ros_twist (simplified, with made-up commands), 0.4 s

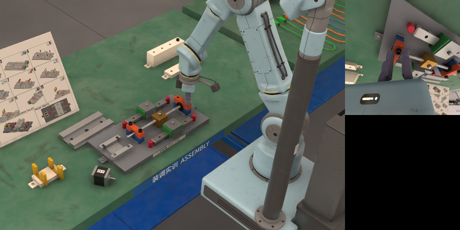R 422 35 80, 0 1 -100, -61 79 1, 18. Base. Camera -554 1141 1217, 53 -56 -63, -70 -71 4

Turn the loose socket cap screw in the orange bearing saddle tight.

twist: {linear: {x: -0.008, y: -0.016, z: 0.000}, angular: {x: -0.01, y: -0.02, z: 2.23}}
gripper: {position: 0.018}
cmd_vel: {linear: {x: 0.000, y: 0.000}, angular: {z: 0.000}}
